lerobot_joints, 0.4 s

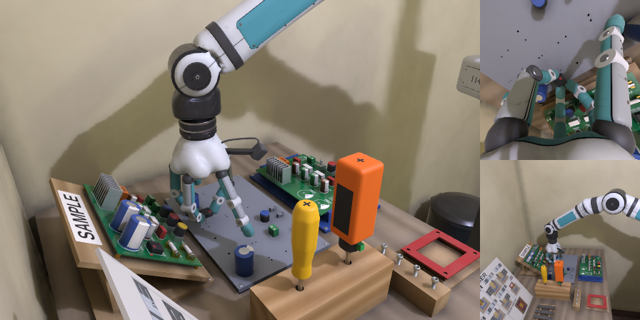R joints -4 63 60 0 57 -17, 754 43 38, 0 0 -100, 93 36 0, 19, tips 0 -17 146, 96 -31 143, 10 15 146, -10 15 146, -98 -32 141. Torso joints 714. Base. Camera 790 604 420, -16 -88 -45, -98 19 -3
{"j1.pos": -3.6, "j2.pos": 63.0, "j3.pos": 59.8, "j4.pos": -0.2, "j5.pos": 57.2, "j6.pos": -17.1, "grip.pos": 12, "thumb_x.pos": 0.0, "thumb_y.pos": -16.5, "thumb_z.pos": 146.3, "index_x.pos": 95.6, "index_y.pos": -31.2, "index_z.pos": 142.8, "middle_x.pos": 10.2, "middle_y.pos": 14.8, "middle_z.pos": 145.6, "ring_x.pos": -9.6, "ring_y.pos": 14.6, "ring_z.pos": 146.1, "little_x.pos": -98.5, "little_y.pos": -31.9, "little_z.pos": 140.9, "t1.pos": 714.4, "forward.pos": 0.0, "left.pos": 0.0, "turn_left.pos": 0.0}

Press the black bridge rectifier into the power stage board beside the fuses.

{"j1.pos": -3.7, "j2.pos": 47.2, "j3.pos": 83.7, "j4.pos": 0.4, "j5.pos": 49.0, "j6.pos": 9.6, "grip.pos": 2, "thumb_x.pos": 0.0, "thumb_y.pos": -6.2, "thumb_z.pos": 141.0, "index_x.pos": 99.8, "index_y.pos": -32.6, "index_z.pos": 139.4, "middle_x.pos": 6.5, "middle_y.pos": 8.1, "middle_z.pos": 142.1, "ring_x.pos": -5.4, "ring_y.pos": 6.5, "ring_z.pos": 141.8, "little_x.pos": -92.7, "little_y.pos": -30.3, "little_z.pos": 143.4, "t1.pos": 714.4, "forward.pos": -0.2, "left.pos": 0.1, "turn_left.pos": 0.0}
